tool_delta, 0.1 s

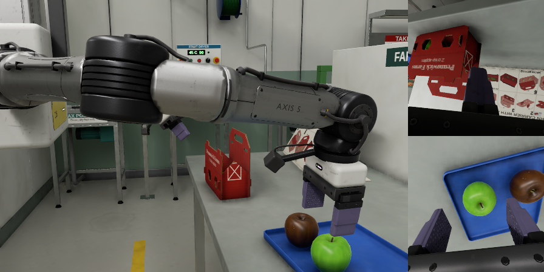R 203 238 560, -4 99 13, -23 -14 96, 78. L -72 210 1172, 61 77 -22, 33 0 94, 0. Base. Camera 1209, 0 18 98, 100 2 0

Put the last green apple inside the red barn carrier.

R499497513500500500500 L500500500500500500501 B500500500
